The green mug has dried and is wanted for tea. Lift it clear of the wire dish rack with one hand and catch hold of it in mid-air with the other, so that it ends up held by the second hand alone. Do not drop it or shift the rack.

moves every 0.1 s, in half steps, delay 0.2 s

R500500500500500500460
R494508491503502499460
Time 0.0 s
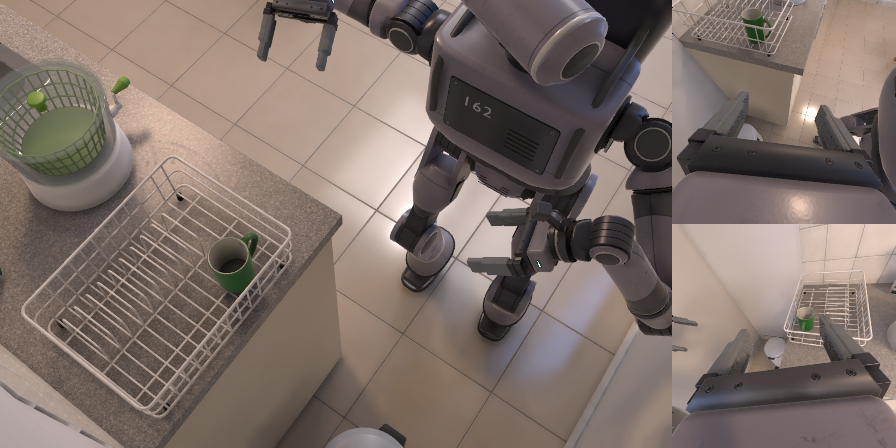C563 R472730446479541411403504524094e466764538 L554769381420555525539515591094e638798361

R483522475507508497460
R469542452510512495500
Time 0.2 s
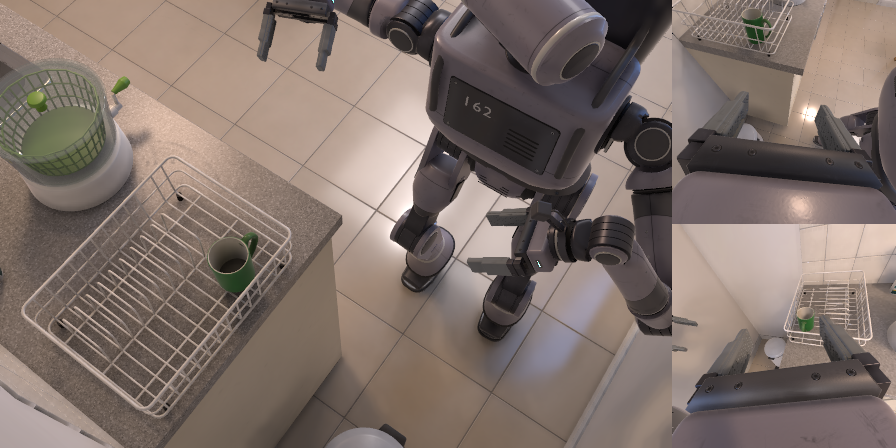C563 R472730446479541411403504524094e466764538 L554769381420555525539515591094e638798361

R460558432513516494464
R452568423514518492500
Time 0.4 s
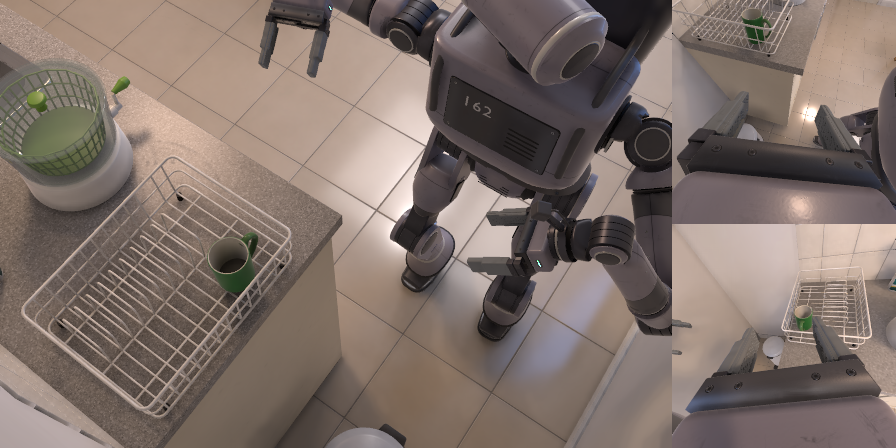C563 R470733443477544413404504528061e465763538 L554769381420555525539515591094e638798361

R452570423514518492500
R452572423514518492500
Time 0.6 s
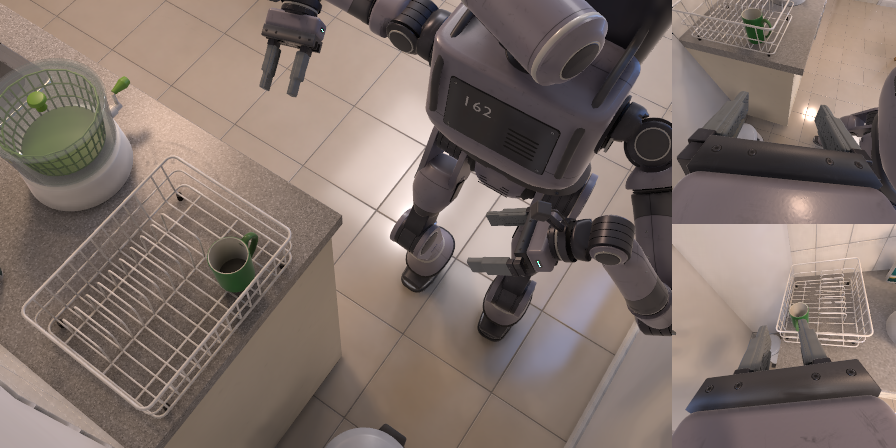C563 R465740435473549417406505534040e465758537 L554769381420555525539515591094e638798361

R450574421514518492500
R451574424514518492500e491430435
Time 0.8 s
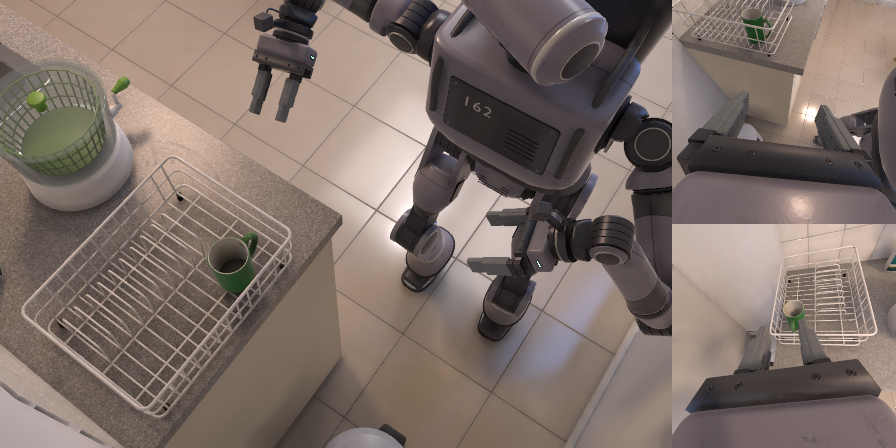C563 R460747427469554422409506540040e465752535 L554769381420555525539515591094e638798361

R451574424516518493500e490438423
R450576426516518493500
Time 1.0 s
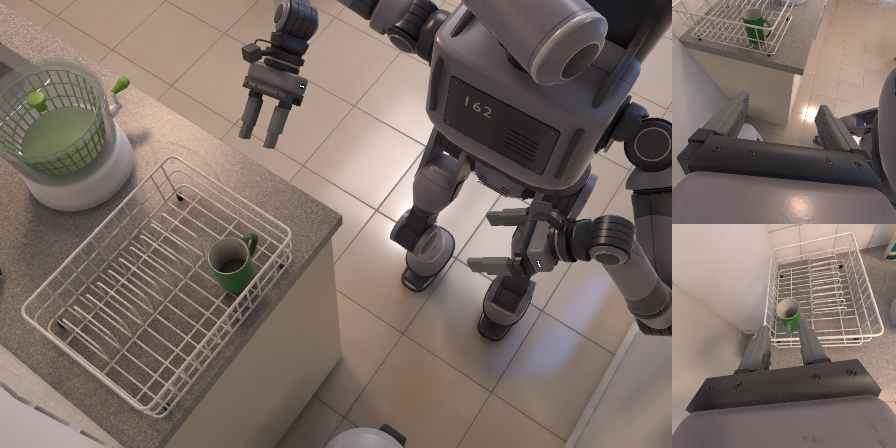C563 R455755419465559427412506546040e464744530 L554769381420555525539515591094e638798361

R451578427514518492500
R453580432514518492500
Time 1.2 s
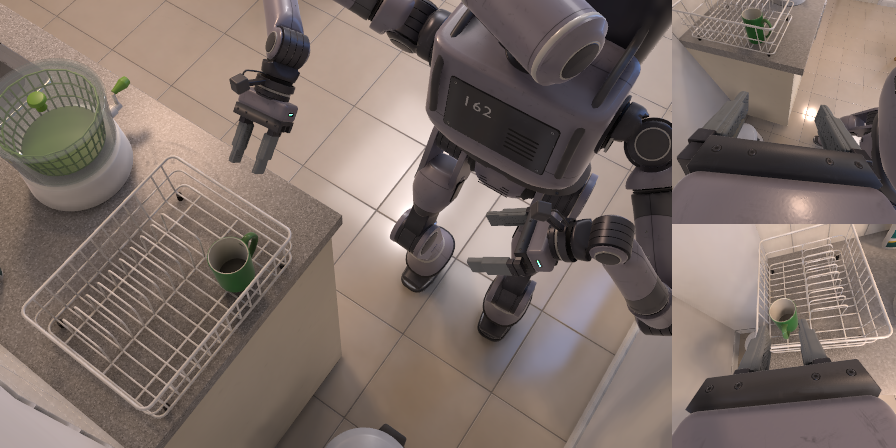C563 R450762411462564433415505552040e463737522 L554769381420555525539515591094e638798361

R454582438514518492500
R459576446514518492500
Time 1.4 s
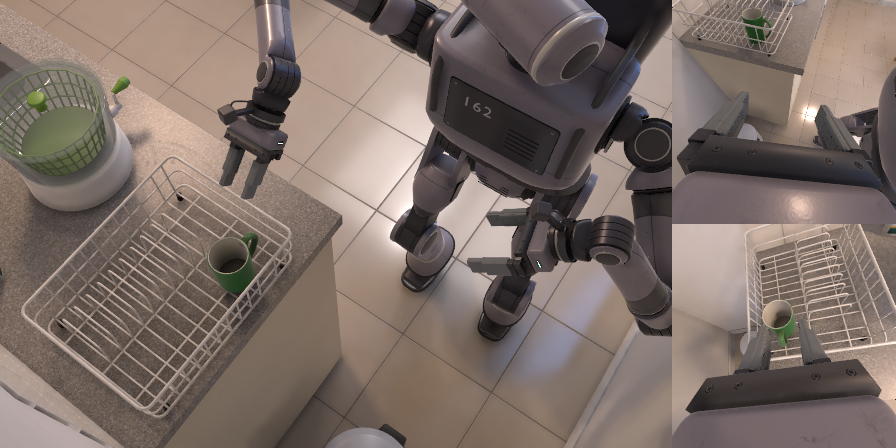C563 R445770403460568439419504558040e462732512 L554769381420555525539515591094e638798361

R466566460513518494500
R475552475513518494500
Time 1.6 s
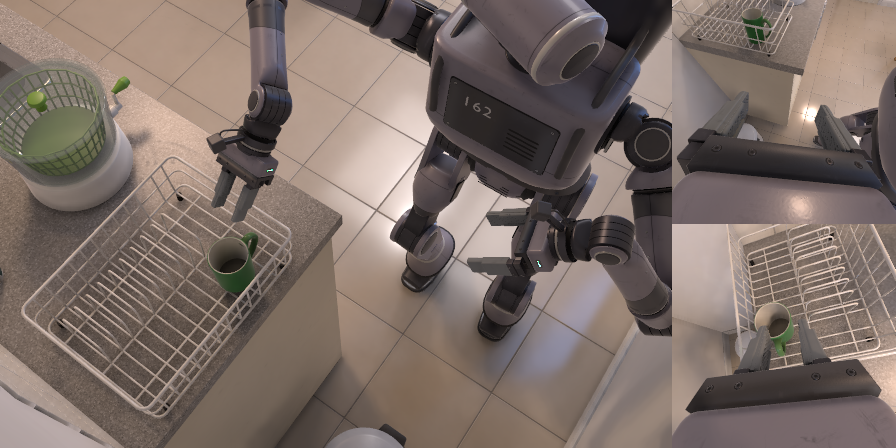C563 R440779397458573445423503563040e462729501 L554769381420555525539515591094e638798361

R486534489512516496500
R493518496507510497500
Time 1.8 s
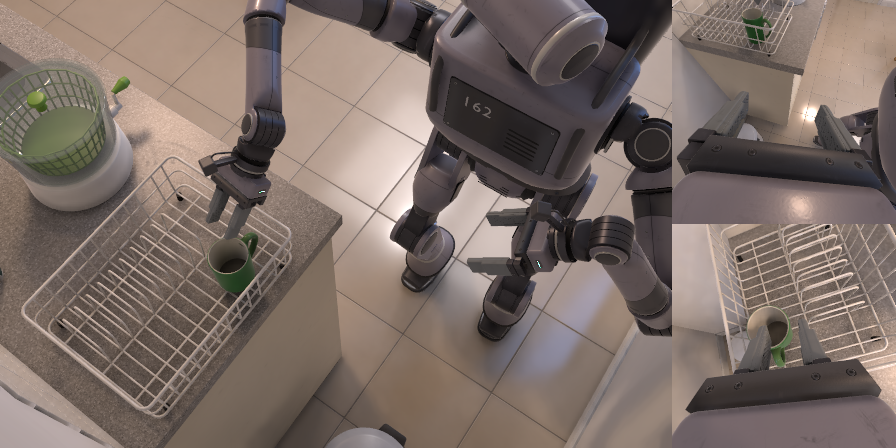C563 R437785393457576452427502568040e462729492 L554769381420555525539515591094e638798361

R498506499503504499500
hold
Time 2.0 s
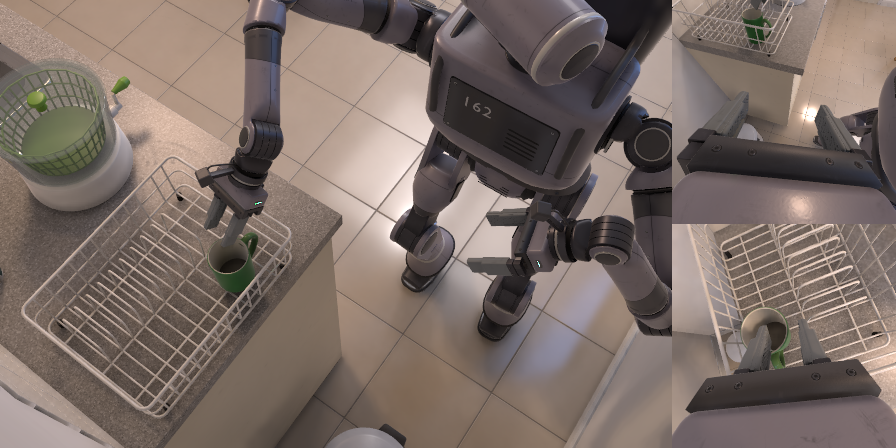C563 R436788392456579457431500572040e463729487 L554769381420555525539515591094e638798361

R500500500
hold
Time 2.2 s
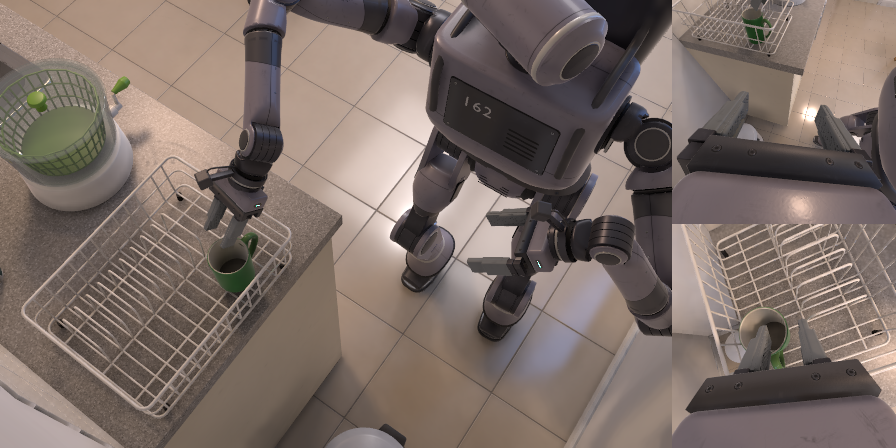C563 R436789392455579458431500573040e463729486 L554769381420555525539515591094e638798361

R498508496
R494518491
R490534486501500498500
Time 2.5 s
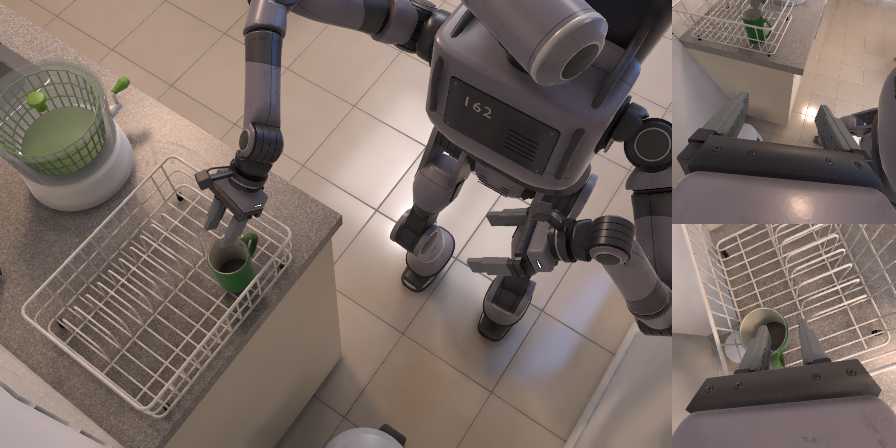C563 R436789392455579458431500572040e463729486 L554769381420555525539515591094e638798361

R485546483e492526476
R486546484
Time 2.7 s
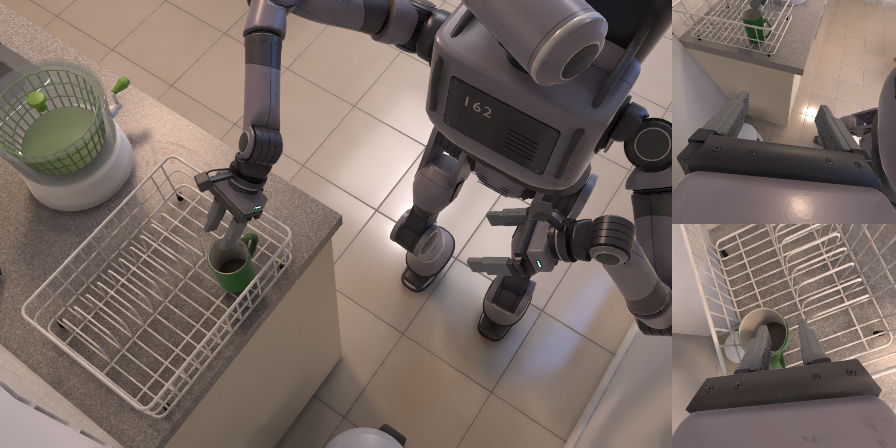C563 R435791391455579458431500572040e463730484 L554769381420555525539515591094e638798361

R490534489
R495518497
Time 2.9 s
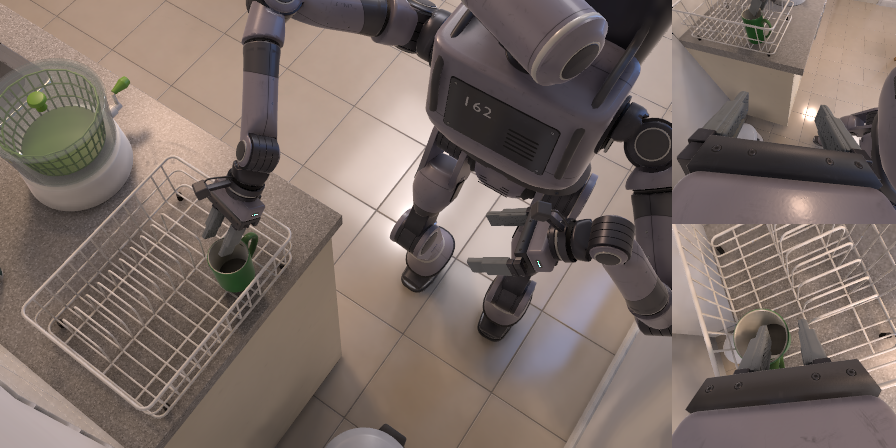C563 R433795389456579458431500573040e462732482 L554769381420555525539515591094e638798361

hold
hold
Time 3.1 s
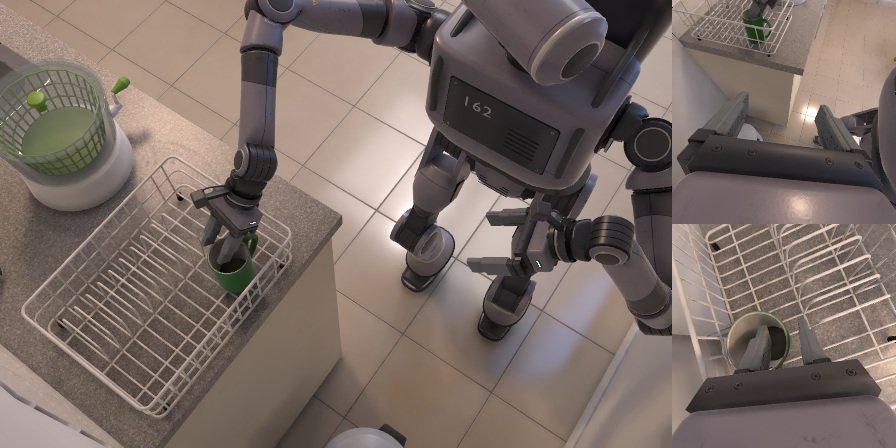C563 R432799388456579458431500573040e462734480 L554769381420555525539515591094e638798361

hold
R500500500500500500460
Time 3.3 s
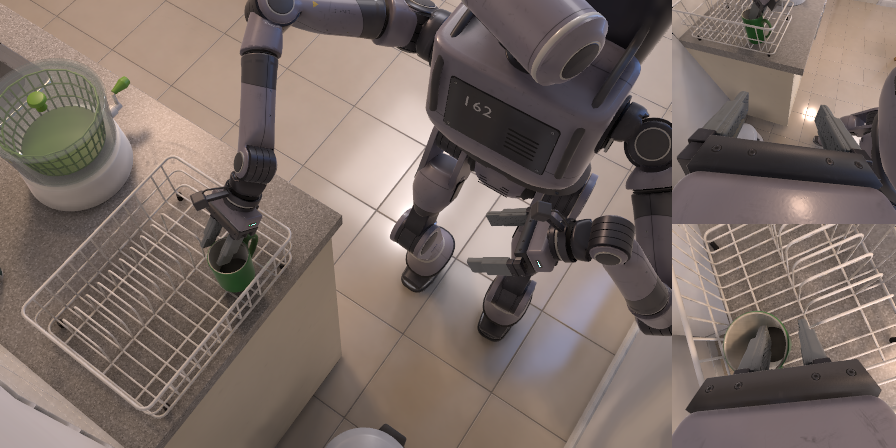C563 R432800388456579458431500573040e462734480 L554769381420555525539515591094e638798361

hold
hold
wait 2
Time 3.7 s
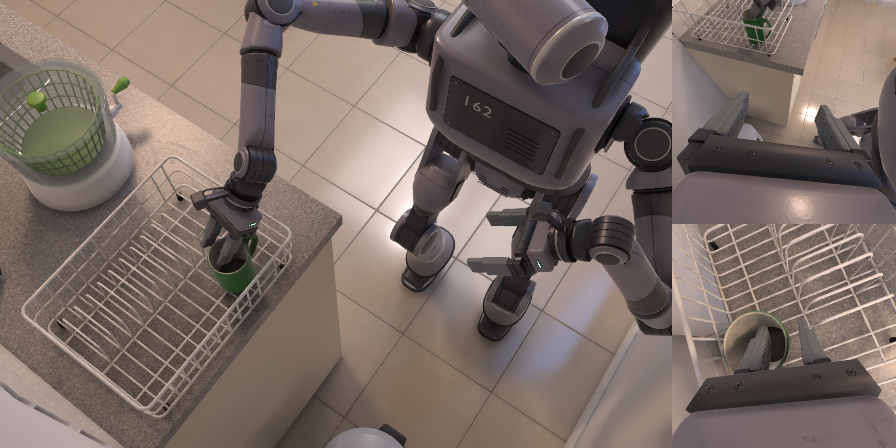C563 R432800388456579458431500573040e462734480 L554769381420555525539515591094e638798361

R500500500
R500496500 L496498502
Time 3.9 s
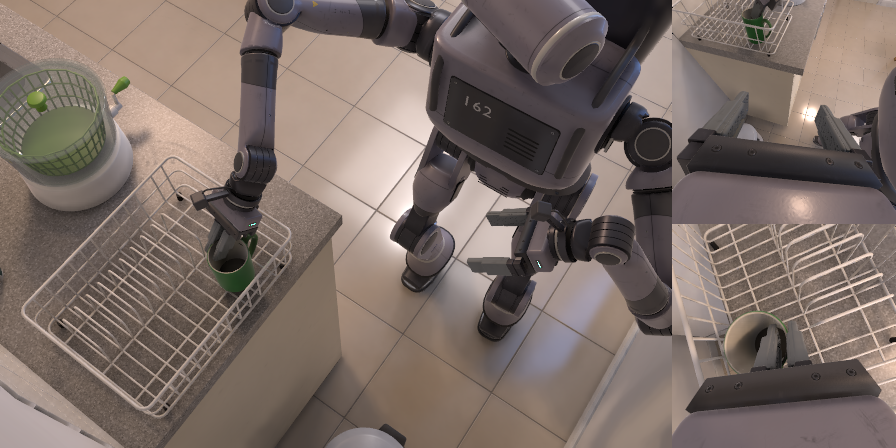C563 R432800388456579458431500573014e462734480 L554769381420555525539515591094e638798361

R500476500 L486492508500498496500
R503446499500498500500 L473482514501498494500
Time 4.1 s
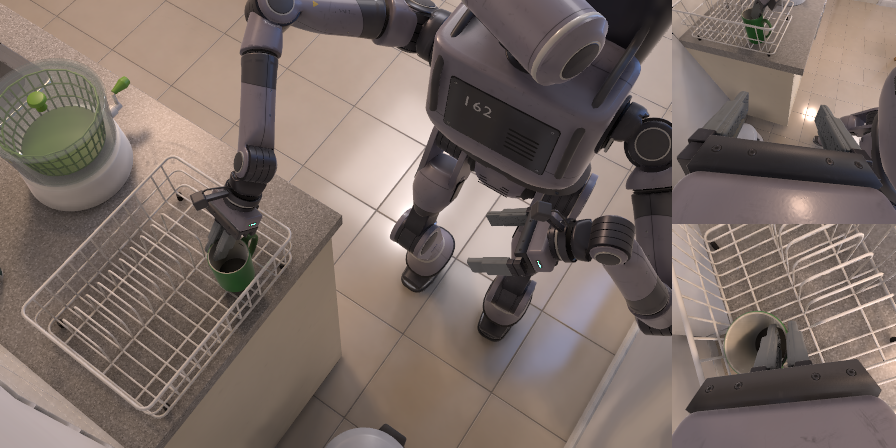C563 R432800388456579458431500573014e462734480 L554769381420555525539515591094e638798361

R510410499497490501500 L456470522501496491500
R519392503499480502500 L443464530502496489500
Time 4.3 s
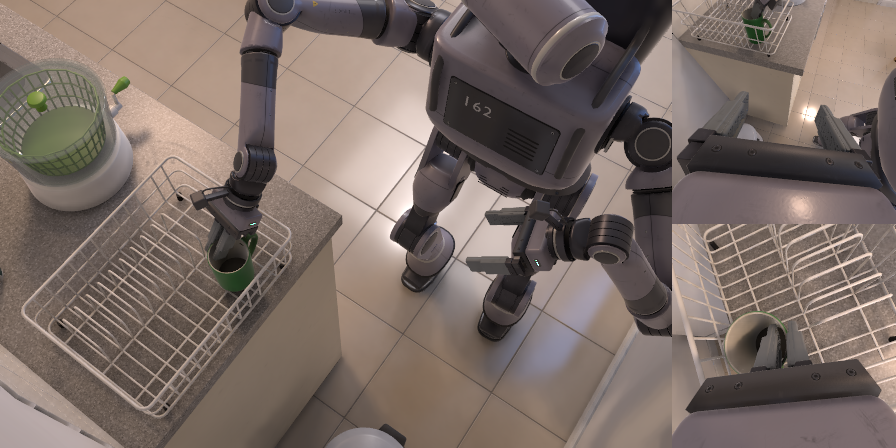C563 R432799388456580459431500573014e462734480 L552768381421556524539515591094e636797360

R536386506500470500500e504478543 L437462533502496489500
R551392509498464499500 L435464532502496489500
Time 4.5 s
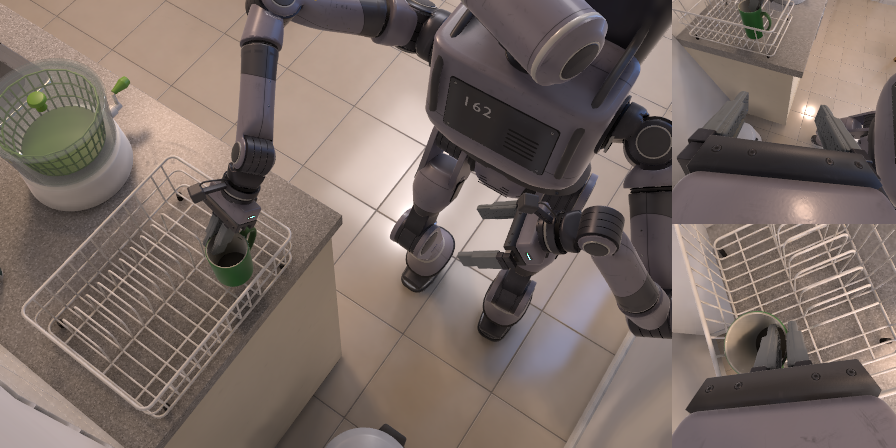C563 R433790388457579457429500571014e463731482 L548765383422558524538513592094e630793358

R571410514498464499500 L435464532502494489500
R589428520500464500500 L434466534500494488500
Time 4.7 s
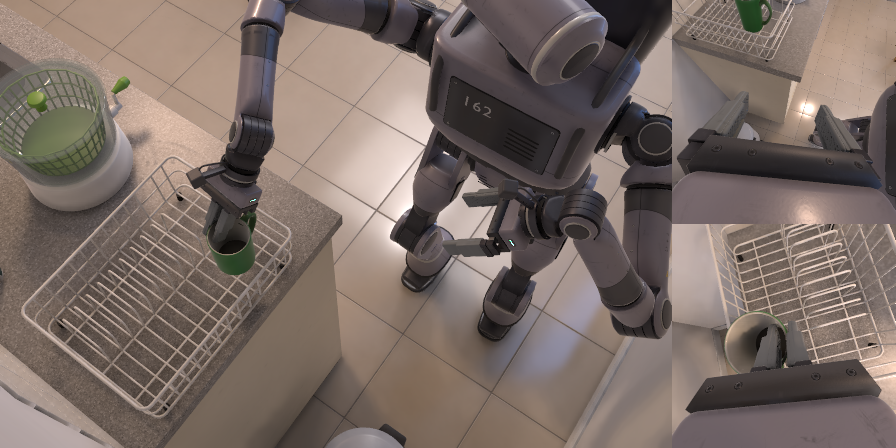C563 R437779389462580453422500563014e464728487 L542761387425561523537511592094e621787357

R606448524500462500500 L434470534502496489500
R612464528498462499500 L432474533501496491500
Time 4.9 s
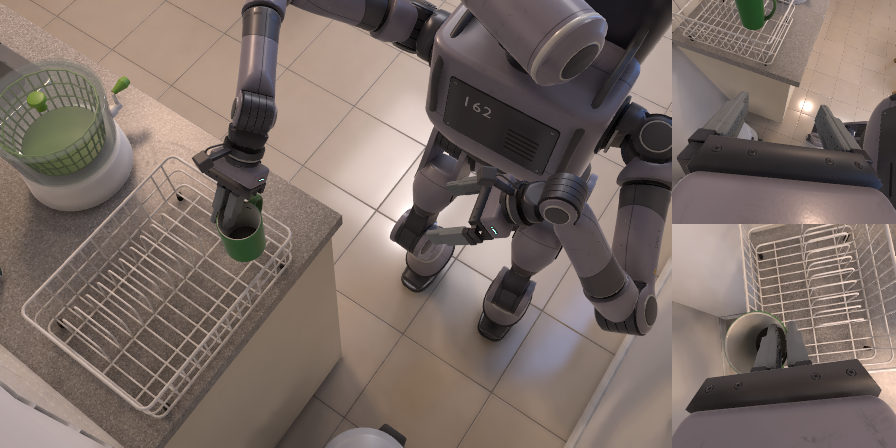C563 R443769390469579448415500552014e464726491 L535758390427564523536508593094e613781356

R617478528498462499500e498504537 L429480534501496491500
R618484529498462499500e496506528 L428486533502494489500
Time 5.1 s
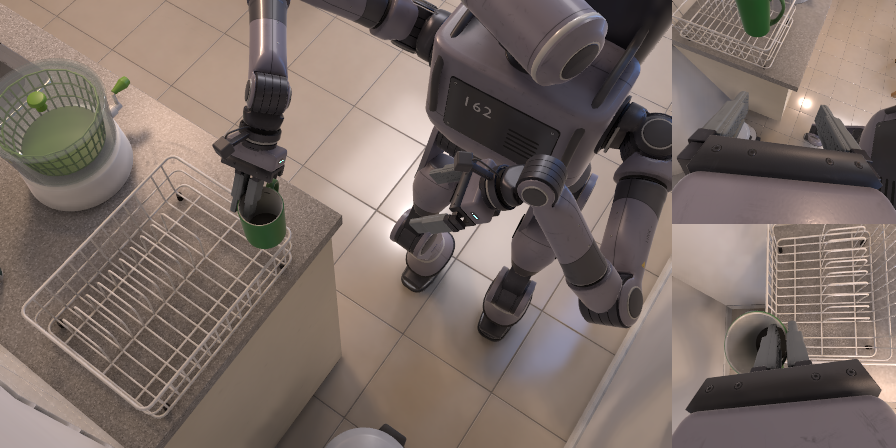C563 R454763393475579444408500540014e465725496 L528755394429567522535506594094e605774358

R616490530501462498500 L429500531502494489500
R605494528501464498500 L438510527501496491500
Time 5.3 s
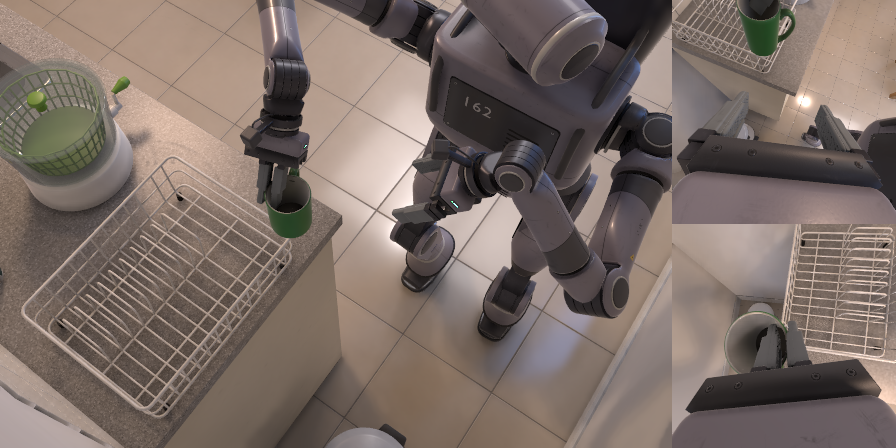C563 R466761396483579441404500527014e465725500 L520752397431570521534505594094e598769360

R582498521499468497500 L455518519501496491500
R552500511499476497500 L475516510501496494500
